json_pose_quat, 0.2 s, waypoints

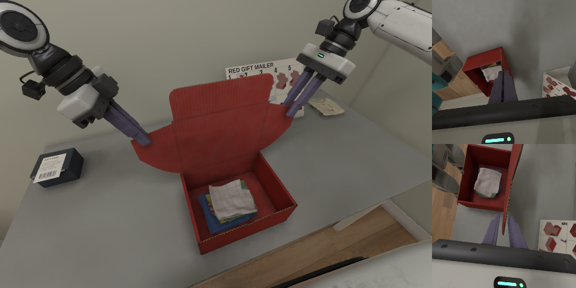R 505 -348 284, -2 42 -91, 100 6 0, 22. L 494 64 286, -4 -42 -91, 100 -10 0, 2. Base. Head -16 46. Camera 148 -22 586, 67 -19 -72, -28 -96 0
{"right": {"position": [0.505, -0.348, 0.284], "rotation": [0.157, -0.670, -0.710, -0.149], "gripper": 0.022}, "left": {"position": [0.494, 0.064, 0.286], "rotation": [0.146, 0.724, 0.655, -0.160], "gripper": 0.002}, "base": [0.000, 0.000, 0.000], "head": [-0.280, 0.801]}

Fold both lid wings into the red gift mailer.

{"right": {"rotation": [0.157, -0.669, -0.712, -0.147], "gripper": 0.008}, "left": {"position": [0.493, 0.064, 0.286], "rotation": [0.146, 0.724, 0.654, -0.161], "gripper": 0.000}, "base": [0.001, 0.000, 0.001]}
